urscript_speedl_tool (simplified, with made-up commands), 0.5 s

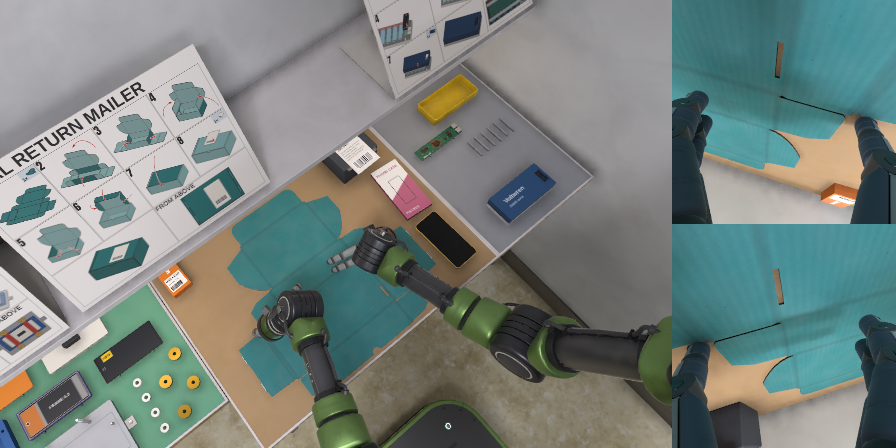R 6 1220 468, -40 90 20, -79 -22 -58, 126, tips 0 -78 144, 12 74 147, -12 74 147. L -185 1219 316, -10 90 43, -74 22 -64, 126, tips 0 75 145, 12 -74 147, -12 -74 147. Base. Camera 2052, -4 91 41, 100 4 0

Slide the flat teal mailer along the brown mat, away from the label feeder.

right: speedl(in_tool([0.141, 0.006, -0.058, 0.00, 0.00, 0.00]), a=5)
right: rq_move(0)
right: set_thumb([0.000, 0.007, 0.002])
right: set_index([0.000, 0.000, 0.000])
right: set_middle([0.000, 0.000, 0.000])
left: speedl(in_tool([0.137, 0.020, -0.062, 0.00, 0.00, 0.00]), a=5)
left: rq_move(0)
left: set_thumb([0.000, -0.003, 0.001])
left: set_index([0.000, 0.000, 0.000])
left: set_middle([0.000, 0.000, 0.000])
set_base([0.000, 0.000, 0.000])
